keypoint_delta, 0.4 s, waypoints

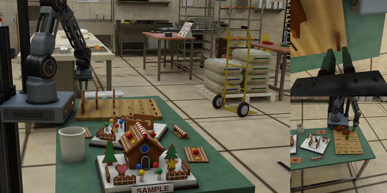R -332 454 1985, 0 100 0, -99 0 -11, 19. Base. Camera 559, 0 25 97, 100 -1 0

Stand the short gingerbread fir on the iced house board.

R500544499491500499509500500 B500500500
